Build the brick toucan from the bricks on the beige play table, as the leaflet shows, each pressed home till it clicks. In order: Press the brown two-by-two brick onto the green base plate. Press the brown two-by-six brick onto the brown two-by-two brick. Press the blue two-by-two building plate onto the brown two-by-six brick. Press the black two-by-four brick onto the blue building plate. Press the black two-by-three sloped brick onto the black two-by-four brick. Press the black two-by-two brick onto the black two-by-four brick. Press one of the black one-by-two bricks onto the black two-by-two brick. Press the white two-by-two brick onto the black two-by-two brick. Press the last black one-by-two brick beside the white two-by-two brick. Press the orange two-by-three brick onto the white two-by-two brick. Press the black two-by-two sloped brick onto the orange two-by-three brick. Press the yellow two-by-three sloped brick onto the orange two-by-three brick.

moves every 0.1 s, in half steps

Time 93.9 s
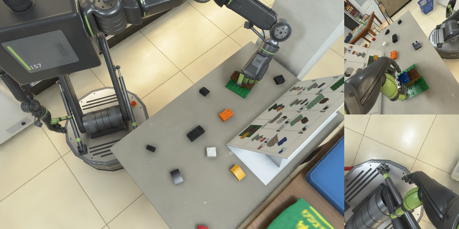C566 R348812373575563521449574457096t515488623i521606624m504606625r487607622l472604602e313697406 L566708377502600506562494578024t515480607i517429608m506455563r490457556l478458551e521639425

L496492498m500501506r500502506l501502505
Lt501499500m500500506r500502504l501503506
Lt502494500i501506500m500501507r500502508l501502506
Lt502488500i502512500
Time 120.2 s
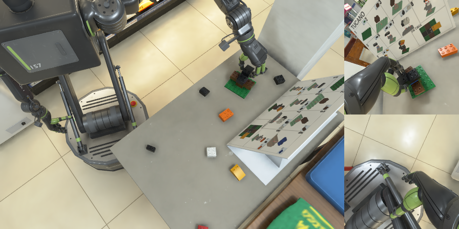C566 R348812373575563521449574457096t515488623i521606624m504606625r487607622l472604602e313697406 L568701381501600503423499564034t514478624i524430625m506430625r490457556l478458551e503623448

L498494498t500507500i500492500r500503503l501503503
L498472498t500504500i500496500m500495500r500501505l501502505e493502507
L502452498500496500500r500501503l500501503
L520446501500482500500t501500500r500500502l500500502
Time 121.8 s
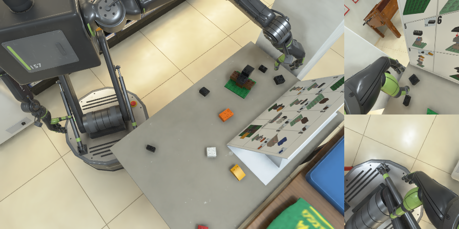C566 R348812373575563521449574457096t515488623i521606624m504606625r487607622l472604602e313697406 L604701384499600500401499487045t515484624i524424625m506423625r490460566l479461560e520630426

L506548499500474498500
L502538498500482498500
L500528498500490500500
L498514498502496500500
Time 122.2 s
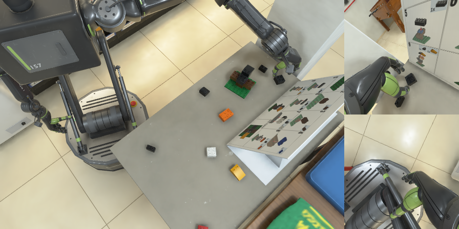C566 R348812373575563521449574457096t515488623i521606624m504606625r487607622l472604602e313697406 L605710384499600500403499475045t515484624i524424625m506423625r490460566l479461560e522634421

hold
hold
hold
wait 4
L501508490500496500500
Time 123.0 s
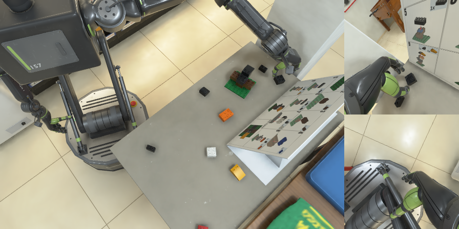C566 R348812373575563521449574457096t515488623i521606624m504606625r487607622l472604602e313697406 L605710384500600500403500475045t515484624i524424625m506423625r490460566l479461560e523634420

L504518484500494500500
L502528488500496500500
L501530496t500495500i500504500m500505500
L498526498
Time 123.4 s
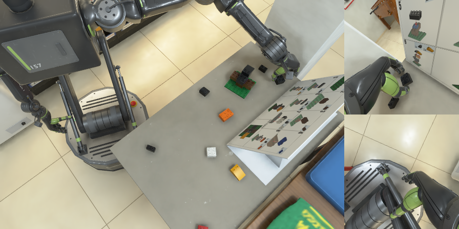C566 R348812373575563521449574457096t515488623i521606624m504606625r487607622l472604602e313697406 L606715382500600500404500473045t515483624i524424625m506423625r490460566l479461560e524637417

L498516500t500495500i500504500m500505500
L498506498t500496500i500504500m500505500
Lt500496500i500504500m500505500
Lt500496500i500504500m500505500
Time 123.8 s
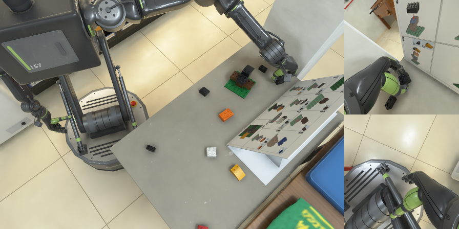C566 R348812373575563521449574457096t515488623i521606624m504606625r487607622l472604602e313697406 L606718382500600500404500472031t515477625i524430625m506431625r490460566l479461560e524637416

Lt500495500i500504500m500505500
Lt499500500i500501501m501500500
Lt500492498i499502499m500504498r500500499l500500499
Lt501483495i499506498m500508496r500500497l501500497
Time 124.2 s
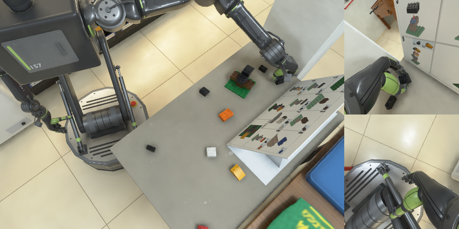C566 R348812373575563521449574457096t515488623i521606624m504606625r487607622l472604602e313697406 L606718382500600500404500472028t515475624i523432625m506433625r490460565l479461559e524637416

Lt502477493i499509497m499511496
L498488498t502479494r500500497l501499497
L498476498i499510497m500511496r500500497l501500497
L500462498r500500497l500500498
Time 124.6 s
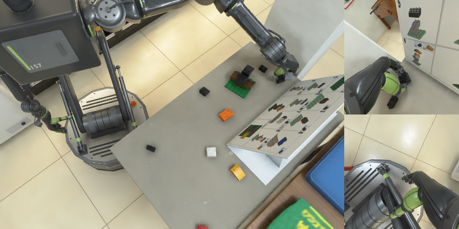C566 R348812373575563521449574457096t515488623i521606624m504606625r487607622l472604602e313697406 L606716382500600500404500472026t516474624i524432625m506433625r490460562l479461556e524636417

L500456498r500500497l500500498
L498470500
Lr500499497l500499498
hold
hold
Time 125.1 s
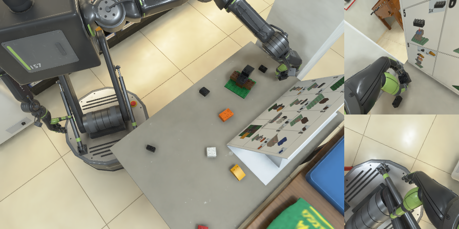C566 R348812373575563521449574457096t515488623i521606624m504606625r487607622l472604602e313697406 L606710382500600500404500472026t516474624i524433625m507433625r490459557l479460552e523635419

Lm499511496r499499499l500499499
L498494498
L496480498500508500500
L494464497500518500500t502479494r500498499l500499499
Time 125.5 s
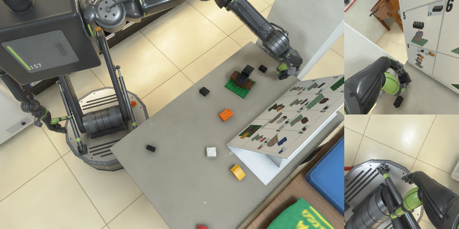C566 R348812373575563521449574457096t515488623i521606624m504606625r487607622l472604602e313697406 L605707382500600500403500477026t516474624i524433625m506433625r490459557l478459552e523634420

L488446496500526500500e486482534
L480438495500532500500e481480542
L470440494500534500500e474476547
L459446493500534500500
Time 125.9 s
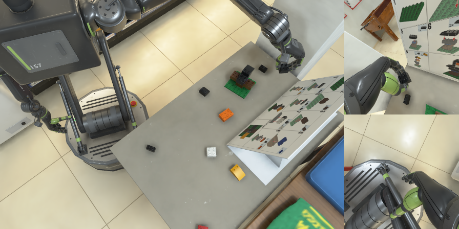C566 R348812373575563521449574457096t515488623i521606624m504606625r487607622l472604602e312697406 L600695381500600500400500500026t516474624i524433625m506433625r490457556l478458551e519630428

L449458489500534500500
L441468488500534500500
L435480488500534500500
L433490487498534502500
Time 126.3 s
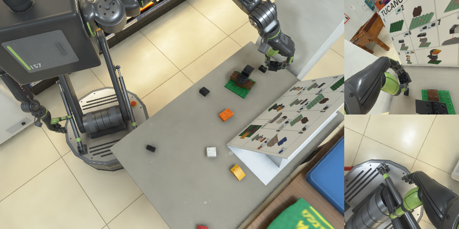C566 R348812373575563521449574457096t515488623i521606624m504606625r487607622l472604602e313697406 L589689379500600500403500523026t516474624i524433625m506433625r490457556l478458551e512624438

L433496487498534502500
L433498487500534500500
L431502487500534500500
L433504487500534502500e472500531
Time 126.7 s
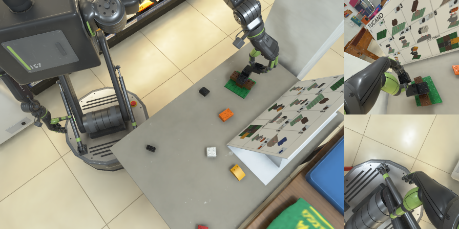C566 R348812373575563521449574457096t515488623i521606624m504606625r487607622l472604602e313697406 L575689377500600500412501548026t516474624i524433625m506433625r490457556l478458551e505621445

L441506488500530502500e477504525
L453508488500524502500e481504520
L469514492500516502500
L483518494500510500500
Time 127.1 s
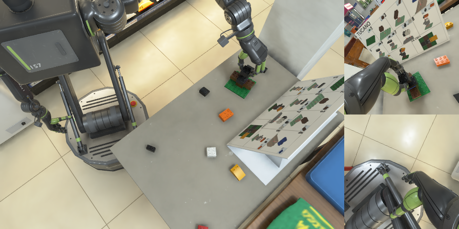C566 R348812373575563521449574457096t515488623i521606624m504606625r487607622l472604602e313697406 L564692375499600499423500564026t516474624i524433625m506433625r490457556l478458551e501622449

L492514497500506500500
hold
hold
hold
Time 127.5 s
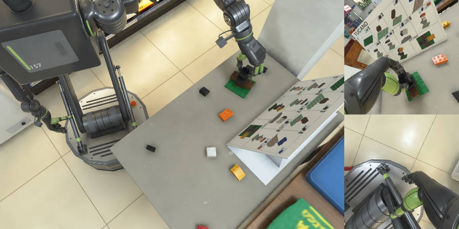C566 R348812373575563521449574457096t515488623i521606624m504606625r487607622l472604602e313697406 L564693375499600499424500565026t516474624i524433625m506433625r490457556l478458551e501622449

L495498495502498498500
L493502493504498499500
L495516493
L497526496
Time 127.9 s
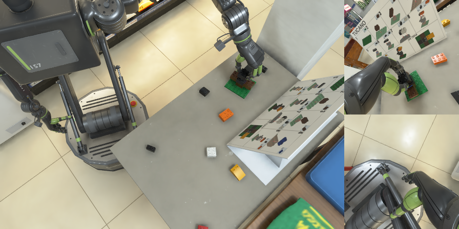C566 R348812373575563521449574457096t515488623i521606624m504606625r487607622l472604602e313697406 L563696375500600501424499565026t516474624i524433625m506433625r490457556l478458551e502622448

L500524500
L504514502
L506506499
L505502495
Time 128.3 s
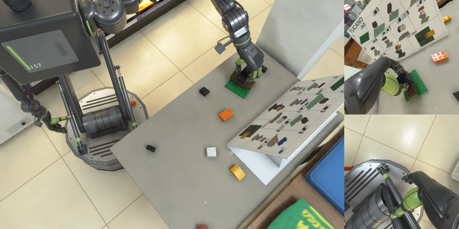C566 R348812373575563521449574457096t515488623i521606624m504606625r487607622l472604602e313697406 L564699375500600501424499564026t516474624i524433625m506433625r490457556l478458551e503623447

L499500496
L494502499
L496508501
L498516504
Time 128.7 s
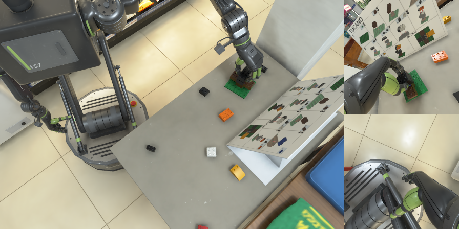C566 R348812373575563521449574457096t515488623i521606624m504606625r487607622l472604602e313697406 L564700375500600501424500565026t516474624i524433625m506433625r490457556l478458551e503623447

hold
L498510502502500500500
hold
hold
L498504498t501484496i499507499m500508498
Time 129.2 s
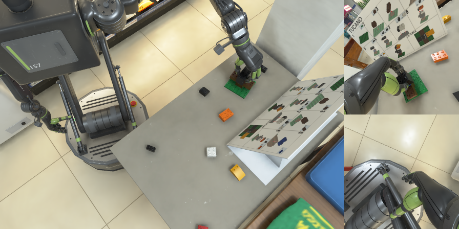C566 R348812373575563521449574457096t515488623i521606624m504606625r487607622l472604602e313697406 L563700375501600501424500565026t516474624i524432625m506433625r490457556l478458551e503623447

L498498498t500495499i500502500m500503499
L498498498t500501500i500499500m500499500
Lt500503500i500497500m500497500
Lt500505500i500495500m500495500
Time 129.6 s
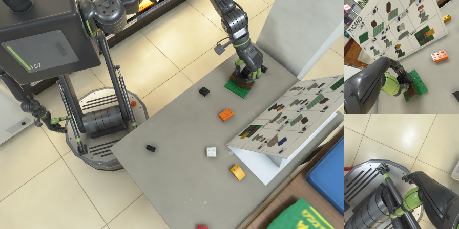C566 R348812373575563521449574457096t515488623i521606624m504606625r487607622l472604602e313697406 L563700375500600501424499565031t516476624i524430625m506431625r490457556l478458551e503623447

L499494496t500508500i500491500m500491500r500502504l501502502
L497470494500502500500t500506500i500495500m500493500r500501504l500501503
L487448490500506500500t499496500i500504500m500504500r500502509l501502508
L459448471500516500500t500491499i500504500m500506499
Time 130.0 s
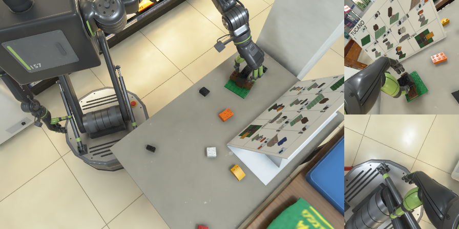C566 R348812373575563521449574457096t515488623i521606624m504606625r487607622l472604602e313697406 L562695374500600501425499566042t515482624i524425625m506425625r490459561l478460555e502621448

L432458449500528500500t500495500i500503500m500504500r500501505e491498507
L418472435500532500500t500495499i500502500m500502499r500500501e498502504
L414484432500532500500t501489498i499506499m500505499r500500498l500500498e504502497
L412490432500532500500t500499500i500501500m500501500r500500501l500501500e511504491
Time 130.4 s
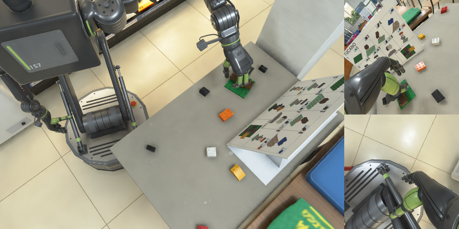C566 R348812373575563521449574457096t515488623i521606624m504606625r487607622l472604602e313697406 L546688362501600501441500581026t516472623i523430625m506431624r490460565l479461559e502621448

L412492432500532500500t500494499i500503499m500504499r500500499l500500499e518508484
L412494432500532500500t499507502i500499501m500498501r500500501l500500501e523510479
L410496432500532502500t499506501i500499501l500500501
L412498434500532502500
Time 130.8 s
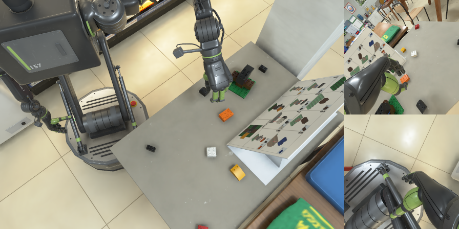C566 R348812373575563521449574457096t515488623i521606624m504606625r487607622l472604602e313697406 L527687347501600501463500593028t515474624i523431625m506431625r490460566l479461559e507623443

L412500434500532500500t500502500
L412500432500532500500
L412502432500532502500
L412506434500532502500
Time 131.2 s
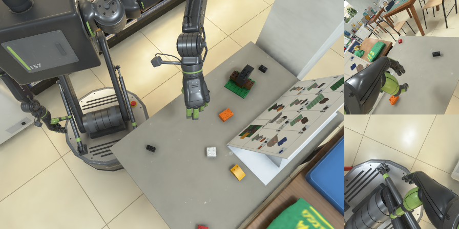C566 R348812373575563521449574457096t515488623i521606624m504606625r487607622l472604602e313697406 L510687335501600501484500599031t515476624i523430626m506430625r490460566l478461559e517628431

L412510434500530500500
L414516434500530500500
L416522435500532500500
L419534437500532500500
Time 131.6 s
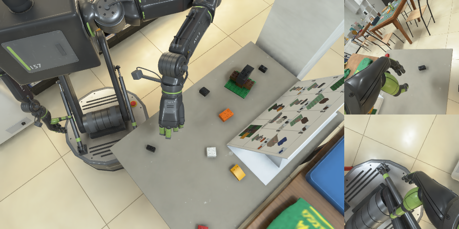C566 R348812373575563521449574457096t515488623i521606624m504606625r487607622l472604602e313697406 L488691319500600501510499599031t515476624i523430626m506430625r490460566l478461559e526639410

L425544442498532500500e512548407
L441554456498528500500e505540432
L461558471500522500500e500530454
L480552485500516502500
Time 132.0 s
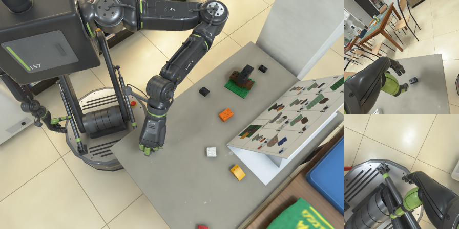C566 R348812373575563521449574457096t515488623i521606624m504606625r487607622l472604602e313697406 L475703309500600501531499595031t515476624i523430626m506430625r490460566l478461559e527648394

L493538493498510500500
L498522498500504500500
hold
hold
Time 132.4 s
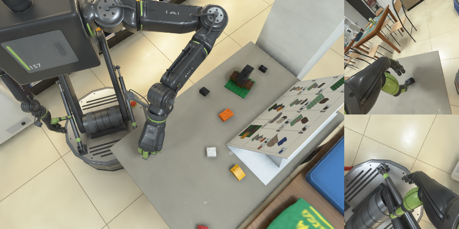C566 R348812373575563521449574457096t515488623i521606624m504606625r487607622l472604602e313697406 L475708309500600500535500594031t515476624i523430626m506430625r490460566l478461559e527650393

hold
L500510502500504500500
L501522504500508500500
L502530502500506500500
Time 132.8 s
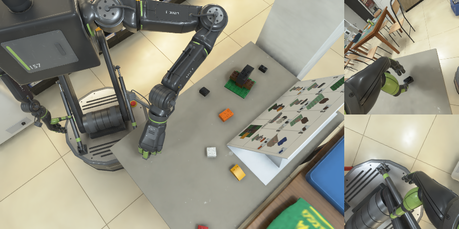C566 R348812373575563521449574457096t515488623i521606624m504606625r487607622l472604602e313697406 L475712309500600500539500592031t515476624i523430626m506430625r490460566l478461559e527651393

L500532500t500495500i500506500m500505500
L500526498500502500500
L500518498t500495500i500506500m500505500
Lt500496500i500506500m500505500
